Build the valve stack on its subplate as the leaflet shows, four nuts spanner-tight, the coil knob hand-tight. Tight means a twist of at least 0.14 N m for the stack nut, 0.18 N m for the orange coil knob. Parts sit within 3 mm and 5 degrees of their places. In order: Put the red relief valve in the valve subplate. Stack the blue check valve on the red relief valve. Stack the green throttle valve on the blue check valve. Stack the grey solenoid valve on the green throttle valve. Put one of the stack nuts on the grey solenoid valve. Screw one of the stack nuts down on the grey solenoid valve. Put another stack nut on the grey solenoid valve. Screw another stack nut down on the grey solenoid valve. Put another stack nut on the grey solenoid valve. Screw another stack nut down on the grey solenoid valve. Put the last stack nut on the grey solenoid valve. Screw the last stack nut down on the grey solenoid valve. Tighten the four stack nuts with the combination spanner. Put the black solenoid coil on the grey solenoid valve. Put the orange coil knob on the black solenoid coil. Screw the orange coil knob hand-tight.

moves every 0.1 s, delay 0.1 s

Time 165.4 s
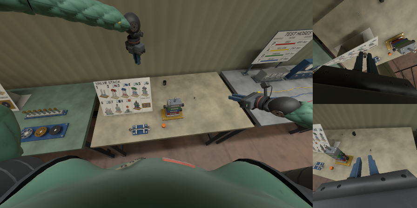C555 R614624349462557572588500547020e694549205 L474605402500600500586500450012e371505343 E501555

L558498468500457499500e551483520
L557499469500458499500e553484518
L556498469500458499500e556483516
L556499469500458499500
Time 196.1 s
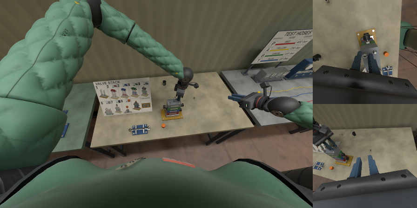C555 R613624349462557572588500547020e693550205 L543653366500600500477500403020e439525369 E501555

L499499499500444500500
L499498499500443500500
L499499499500444500500e508499500
L499498498501446500500
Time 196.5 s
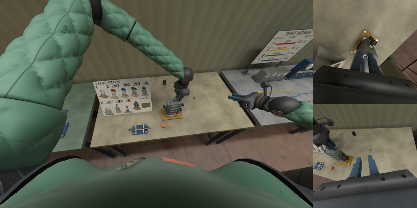C555 R613623349462557572588500547020e693550205 L543653367500600500556500417020e440523368 E501555

L499498498501463500500
L499499499500485500500
hold
hold
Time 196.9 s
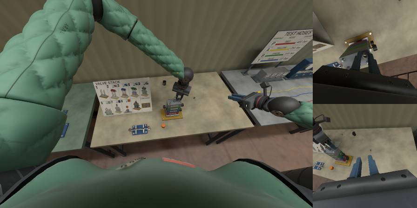C555 R613624349462557572588500547020e693550205 L543653367500600500591500458020e442521368 E501555

L498498499
hold
hold
L498498498
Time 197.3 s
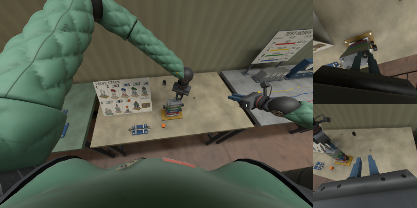C555 R613624349462557572588500547020e693550205 L543653367500600500591500458020e442521368 E501555

hold
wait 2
L499499499500500500497
hold
hold
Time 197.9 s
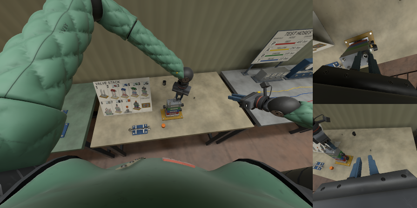C555 R613624349462557572588500547020e693550205 L542653366500600500591500458020e441521368 E501555

L499498499500500500497
hold
L498498499501500500497
hold
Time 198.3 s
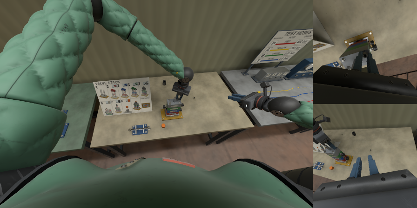C555 R613624349462557572588500547020e693550205 L542653366500600500590500457015e441521368 E501555

L498498499500500500497
hold
hold
hold
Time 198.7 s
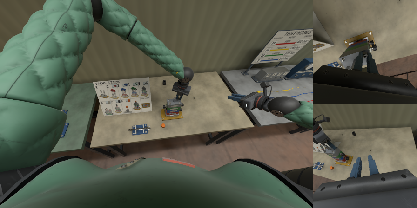C555 R613624349462557572588500547020e693550205 L542653366500600500590500457013e441521368 E501555

hold
L498498499500522500500e503505501
L497499499500545500500
L497499499500556500500
L497499499501557500500e500510502
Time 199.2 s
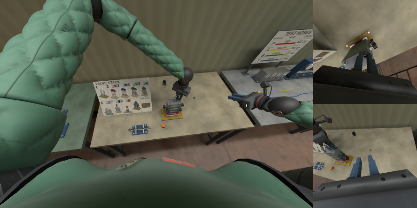C555 R613624349462557572588500547020e693550205 L542653366500600500574500432013e440521368 E501555

L498499499501556500500
L498499499500556501500
L498499499500557501500
L498499499500556500500e500511502
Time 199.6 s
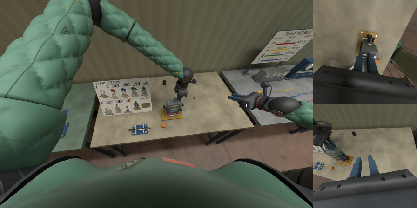C555 R613624349462557572588500547020e693550205 L542653366500600500501500400013e439524368 E501555

L498499499500557500500
L498499499500557500500e503507501
L498499499500557500500
L498499499500557501500
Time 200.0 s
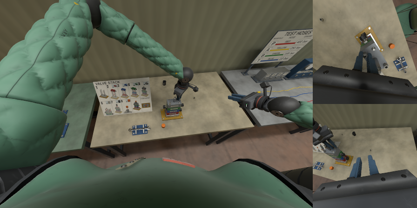C555 R613624349462557572588500547020e693550205 L543653366500600500428500431013e437526369 E501555

L498499499500556501500
L497499499500556500500e502507501
L497499499500557500500
L497499499500556500500
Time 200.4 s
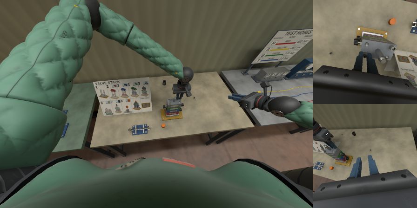C555 R613623349462557572588500547020e693550205 L543653366500600500400500505013e436528369 E501555

L497499499500555501500e504506501
L497499499501555501500
L497499499501552501500
L497499499500532500500
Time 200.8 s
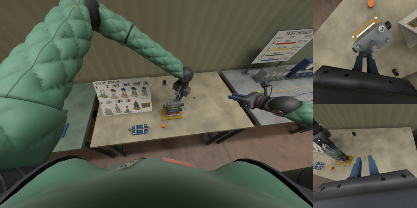C555 R613623349462557572588500547020e693549205 L542652366500600500442500582014e435529369 E501555

L498499500500512500507
L498499500
hold
hold
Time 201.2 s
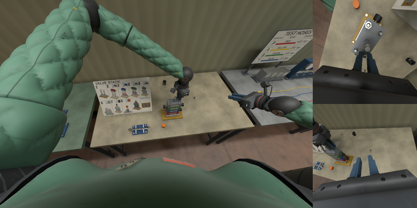C555 R613623349462557572588500547020e693549205 L543652366500600500459500591014e435530369 E501555

hold
L498499500500500500510
L498499500500500500506
L499498499
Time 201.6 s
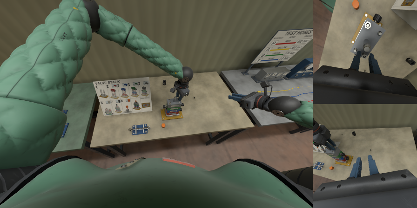C555 R613623349462557572588500547020e693549205 L542653367500600500459501591024e434530369 E501555

hold
hold
hold
hold
hold
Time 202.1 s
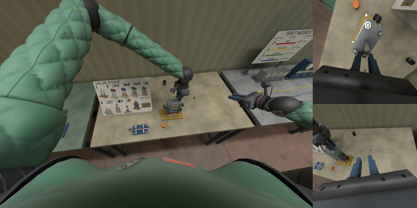C555 R613623349462557572588500547020e693549205 L542652366500600500459500591020e435530369 E501555

hold
L499499499
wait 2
R498501500500501500510 L499497499
R495511509496504498500 L499488499
R492523520491508496500 L499477499e501489499
R489533530487512494500 L496466499500498501500e498479497
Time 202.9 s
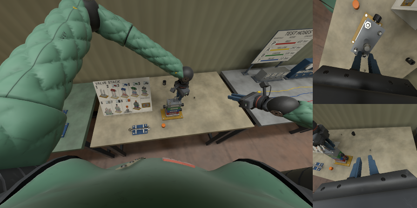C555 R612626352465561572590500543030e695552214 L542650367500600500459500591020e434527369 E501555

R488539534485515493500 L492461498500495501500e495475495
R488542535483516494500 L475465495498485504500
R487540534483516495500e492501597 L455472491495473507500
R485542535482516496500 L441476488493465508500
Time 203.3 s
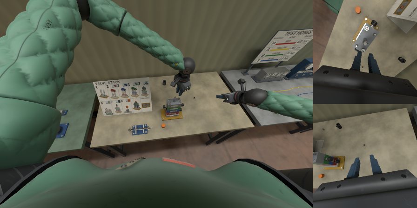C555 R609642364482576563596501526030e695553240 L538637366497600499450500587020e429518366 E501555

R485542535481517497500 L438478486492462508500e455487490
R484544535480517498500 L438480486490461507500e451490487
R485542536481516499500 L443481487489463505500e449494485
R485544536481517500500 L445481487489464504500e443498482
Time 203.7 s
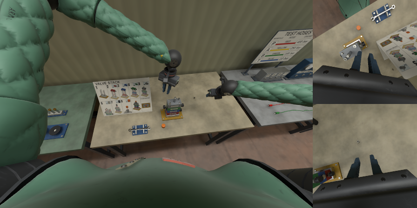C555 R604660379498591542600501502030e688555279 L514629361491598484413500550020e410510361 E501555

R484542536481517501500 L447481487489465503500e442500479
R484540534482516503500 L450482488489467502500e441503476
R484537532483515504500 L452482489490468500500e440505472
R487529525487512504500 L455486489490469499500e440508469
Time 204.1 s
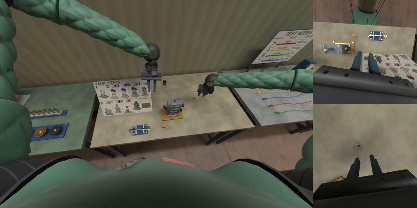C555 R598680395503599515598500478030e673560308 L493621356500594467400500500020e384508350 E501555

R490519517491508503500 L456487490491469498500e443511466
R496509508496504501500 L458491490491471497500e443514463
R498502502499502500500 L460495492492472496500e445518461
L461499493493473496500e449521460
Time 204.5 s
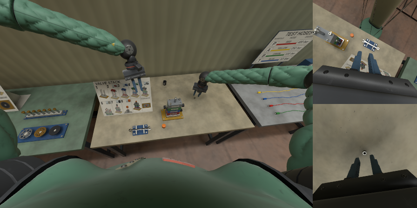C555 R594689402500600500594500466030e664565320 L475616352520589459410500457020e358510333 E501555

L461501494493473495500e452522457
L462503495494474494500e454524454
L463505496495474494500e458526452
L463505496495474494500e461526449
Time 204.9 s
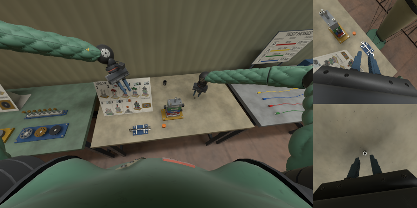C555 R594690403500600500594500465030e663566321 L459617350543582463434500425020e335518313 E501555

L463504496496474493500e461528443
L462503496497474493500e465530440
L462504496498474493500e469531437
L464504497499474492500e475533437
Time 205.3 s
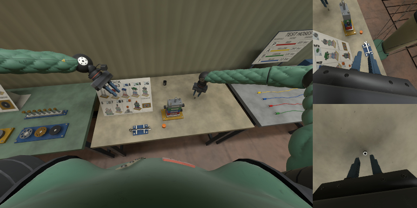C555 R595690403500600500594500465030e664566321 L443619349562575478467500406020e318530286 E501555

L465504498499475492500e480535438
L463504498499475492500e483539434
L463504498500475493500
L462504498501474493500e494532435
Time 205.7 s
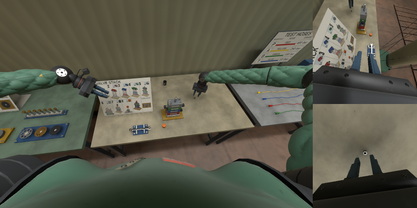C555 R595689404500600500594500465030e664566322 L428621349574567503504500400020e308547256 E501555

L463502498502475493500e498519443
L470502498502480494500e501507460
L476501500502484496500e501501472
L485499500502490498500
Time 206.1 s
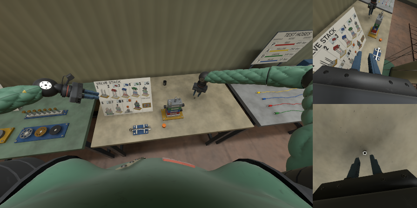C555 R595689404500600500594500465030e664566322 L414623349575559529536500407020e307557230 E501555

L497499500
hold
L501499499500500500500
L501498498
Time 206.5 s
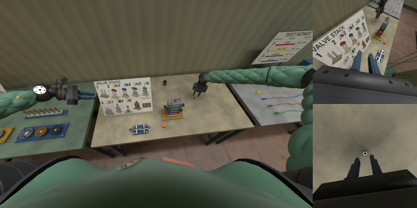C555 R595690404500600500594500465030e663566322 L409623349574557536544500410020e307558224 E501555

hold
hold
R503498499 L503498498
R504499499 L504498498
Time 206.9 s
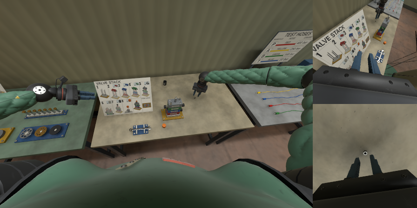C555 R595689404500600500594500465030e664566322 L409623349574557536544500410020e307558224 E501555

R503499499
L502498499
hold
hold
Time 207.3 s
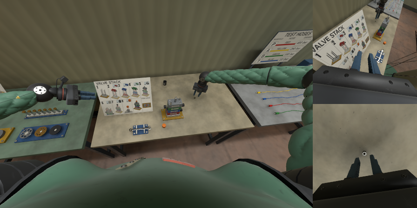C555 R596689404500600500594500465030e664566322 L410623349574557536544500410020e307558224 E501555

R501509499500497500500
R501520500500495500500
R501523500500496500500
R501518499500497500500
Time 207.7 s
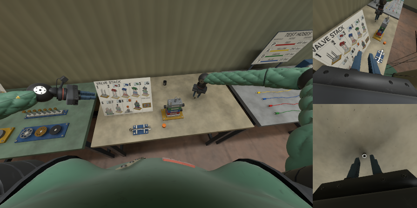C555 R596695405500600500595500469030e663568323 L410623349574557536544500410020e307558224 E501555

R501513499
R501510498
R501505499
hold
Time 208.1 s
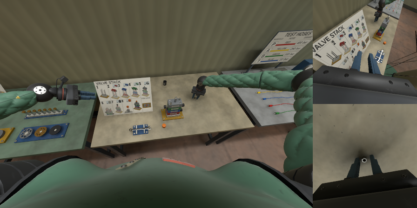C555 R596701404500600500596500471030e661572324 L410623349574557536544500410020e307558224 E501555

hold
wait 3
R500499500
hold
hold
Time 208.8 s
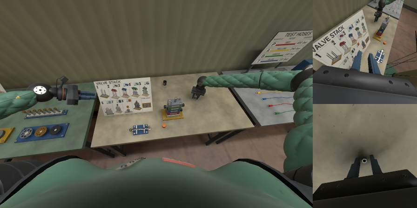C555 R596701405500600500596500471030e661572324 L410623349574557536544500410020e307558224 E501555

hold
R501499499500500500470
hold
hold
hold
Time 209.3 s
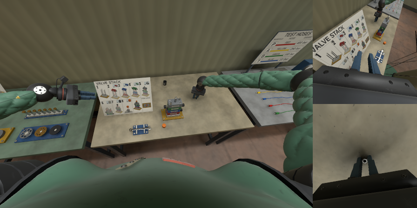C555 R596701405500600500596500471013e661572324 L410623349574557536544500410020e307558224 E501555

hold
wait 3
R500486498500499501500
R498473496500497501500e503487500
R493463492500494500500
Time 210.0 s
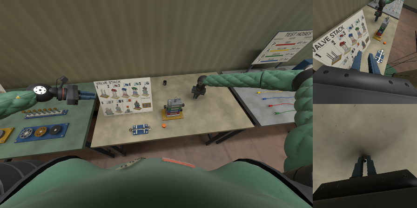C555 R595698405500600500596500472012e661572323 L410623349574557536544500410020e307558224 E501555

R487460486500489500500
R481455480500484500500
R477450477500481500500e506476497
R475449475500479500500
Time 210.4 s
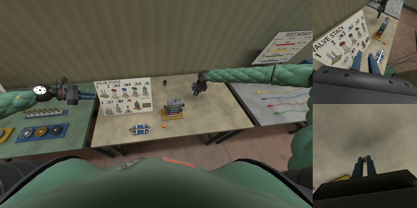C555 R589680398500600501599500490012e666563320 L410623349574557536544500410020e307558224 E501555

R474449475499479500500
R474451473499478500500
R472454472499476500500e499480502
R468458469499473500500e495481505
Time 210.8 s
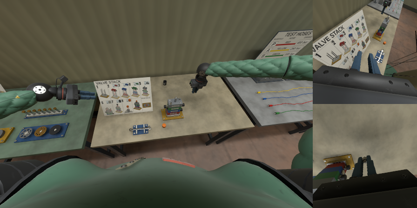C555 R577659388500600501598500522012e669552317 L410623349574557536544500410020e307558224 E501555

R465464467499471500500e494483508
R461473462499468500500e489487513
R459483460499467500500
R458492459500466500500
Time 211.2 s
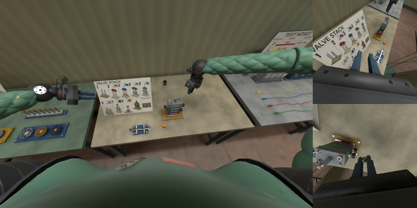C555 R560645372501600500575499566012e666544321 L410623349574557536544500410020e307558224 E501555

R462497463500468501500
R472500471499476501500
R483500481499485500500
R492499490500492500500
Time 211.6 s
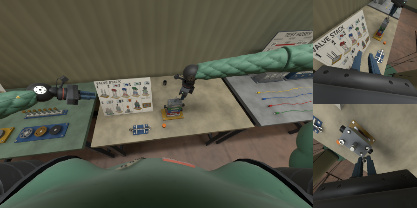C555 R548645360500600500549500587012e662544326 L410623349574557536544500410020e307557224 E501555

Re494497506
hold
R501499499
hold
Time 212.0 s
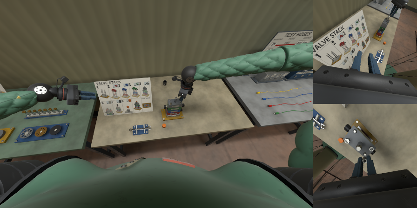C555 R546645359500600500544500590012e660544328 L410623349574557536544500410020e307557225 E501555

hold
hold
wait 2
R501507499
R501515499
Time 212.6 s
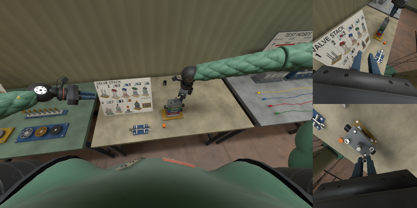C555 R546645359500600500545500590012e660544328 L410623349574557536544500410020e307557225 E501555

R501516499
R501511500
R501507500
R501505499
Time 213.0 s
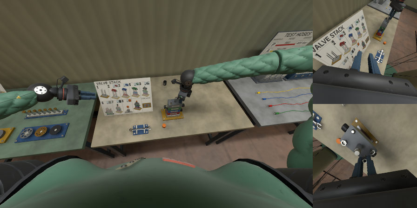C555 R546652359500600500545500589012e659548329 L410623349574557536544500410020e307557224 E501555

R501503498
R501503499
hold
hold
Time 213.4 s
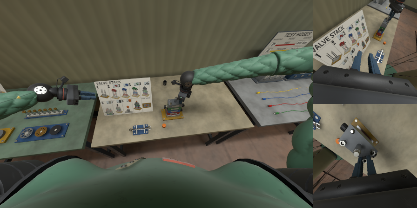C555 R546653359500600500545500589012e659549330 L410623349574557536544500410020e307558225 E501555

R501501499500523500500
R501501499500546501500e500512499
R501501499500555501500
R501501499500557500500e501513499
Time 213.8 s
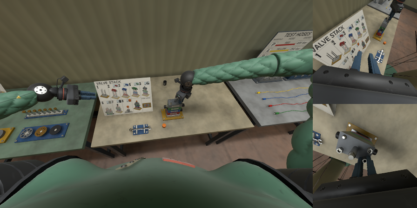C555 R546653359500600500584500555012e660551328 L410623349574557536544500410020e307557225 E501555

R501501499500556500500
R501501499501556500500e500513499
R501501499501557500500
R501501499500558500500e500513499
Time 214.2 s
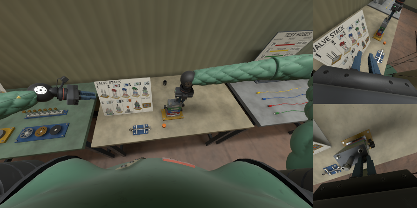C555 R546653359500600500599500487012e661556327 L410623349574557536544500410020e307558225 E501555

R501501499500557500500
R501501499500557500500
R501501499500556500500e501514498
R501501499500556500500
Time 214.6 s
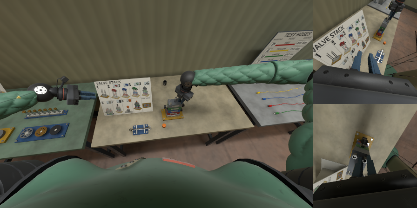C555 R546653359500600500557500418012e662561325 L410623349574557536544500410020e307557225 E501555

R501501498500557500500e500511499
R501501498501558500500
R501501498500558500500
R501501498500558501500e499512498
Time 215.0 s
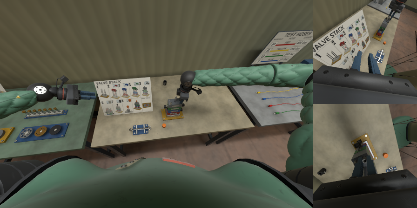C555 R546653359500600500478500403012e663565323 L410623349574557536544500410020e307557225 E501555

R501501498500556501500
R501500498500556500500
R500500498500557500500
R500500498500558500500e498513499
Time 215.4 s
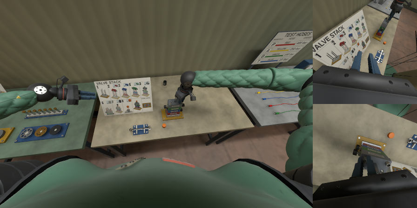C555 R546653359500600500413500450012e664570322 L410623349574557536544500410020e307557225 E501555

R500500499500556501500
R500500499500557501500
R501500499500557500500e499513498
R500500499500557500500
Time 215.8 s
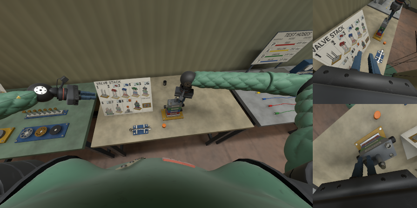C555 R546653359500600500405500530012e664576320 L410623349574557536544500410020e307557225 E501555

R500500499500557500500e499513498
R500500499501556500500
R500500499501556500500e498513498
R501500499501554501500
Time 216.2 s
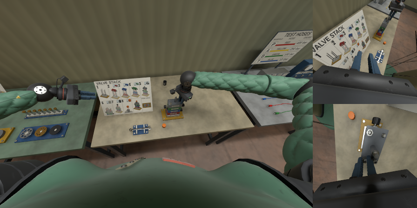C555 R546653359501600500458500591012e664580318 L410623349574557536544500410020e307557225 E501555

R501500499500534501500
hold
R500500499500502500500
hold
